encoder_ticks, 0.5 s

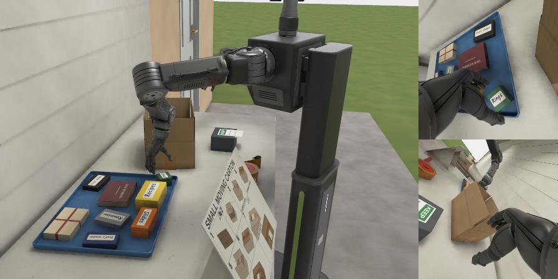R joints 77 53 -91 69 -34 66 77, 558 -232 246, 14 35 -93, -11 94 33, 70, tips 13 -2 104, 17 80 105, 4 81 105, -10 82 102, -23 82 89. L joints 87 57 -128 113 61 -67 129, 391 289 88, -26 -29 -92, -39 -84 38, 69, tips 12 2 105, 17 -81 106, 3 -81 105, -11 -81 102, -23 -80 90. Torso joints 796. Base. Camera -515 1209 746, 55 -74 -40, -80 -60 1
2927,2648,1013,2835,1666,2800,2930,70,13,-2,104,17,80,105,4,81,105,-10,82,102,-23,82,89,3042,2698,588,3329,2742,1282,3513,69,12,2,105,17,-81,106,3,-81,105,-11,-81,102,-23,-80,90,796,0,0,2048

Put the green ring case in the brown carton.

2927,2647,1013,2833,1667,2801,2929,70,12,-2,104,17,80,105,4,80,105,-11,82,102,-23,82,89,2986,2665,588,3281,2704,1322,3537,70,13,2,105,17,-81,106,3,-81,105,-11,-82,102,-24,-81,89,795,0,0,2048
